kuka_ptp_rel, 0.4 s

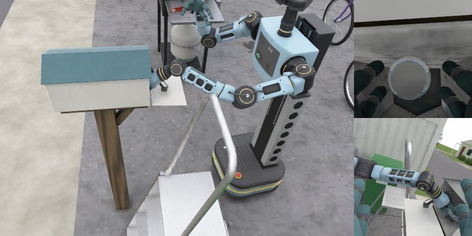R joints 47 27 10 115 102 -86 54, 441 -150 1291, 27 96 -7, 91 -23 35, 112, tips 19 -66 131, 19 66 131, -19 66 131, -19 -66 131. L joints 76 8 -52 55 -149 53 116, 781 51 1091, 85 -20 -49, 24 97 1, 69, tips 19 43 131, 19 -43 131, -19 -43 131, -19 43 131. Torso joints 680. Camera 887 1066 1965, -20 -66 -73, -97 26 4

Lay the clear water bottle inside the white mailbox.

R: PTP_REL {A1 0.00, A2 -0.01, A3 -0.02, A4 -0.08, A5 -0.01, A6 -0.01, A7 -0.06}
L: PTP_REL {A1 -4.83, A2 10.93, A3 2.31, A4 26.29, A5 -0.18, A6 13.79, A7 6.81}
L: GRIP(108.4)
L: SET_thumb({thumb_x 0.0, thumb_y 19.8, thumb_z 0.0})
L: SET_index({index_x 0.0, index_y -19.8, index_z 0.1})
L: SET_middle({middle_x 0.0, middle_y -19.9, middle_z 0.1})
L: SET_ring({ring_x 0.0, ring_y 19.6, ring_z 0.0})
